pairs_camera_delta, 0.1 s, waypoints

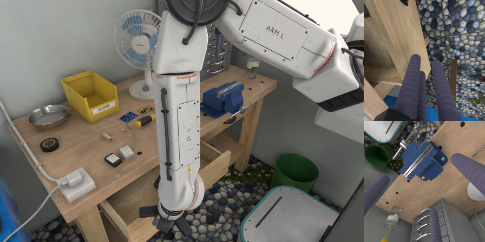R 180 -270 933, 0 81 58, -72 40 -56, 116. L -60 302 718, -24 61 75, 65 68 -34, 24. Camera 763, 1 -81 -58

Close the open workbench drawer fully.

R: position x=+0 y=+0 z=+0 | L: position x=-3 y=+47 z=+36 rotation rx=+3.3 ry=-1.7 rz=+2.5
